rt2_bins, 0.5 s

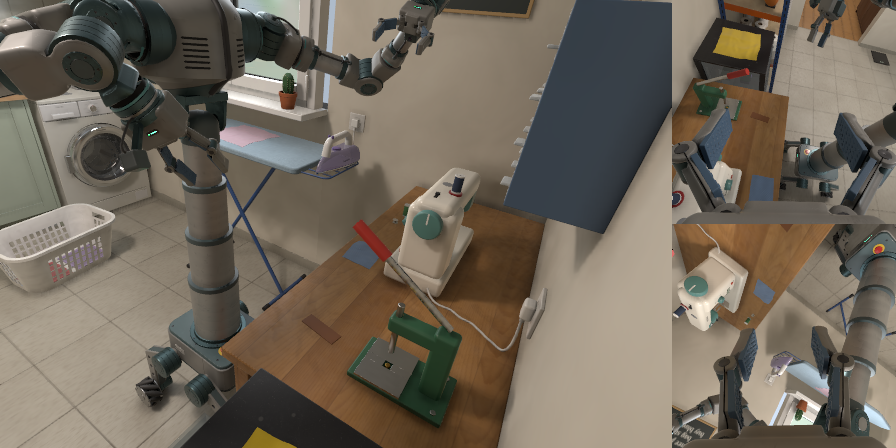R 340 -246 400, 13 59 -80, -76 -46 -46, 54. L 441 206 608, 3 -88 -47, -98 -12 15, 96. Camera 823 -604 634, -45 75 -49, 83 56 9

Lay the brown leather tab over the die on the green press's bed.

0 156 171 46 76 110 175 111 128 128 128 128 128 128 0
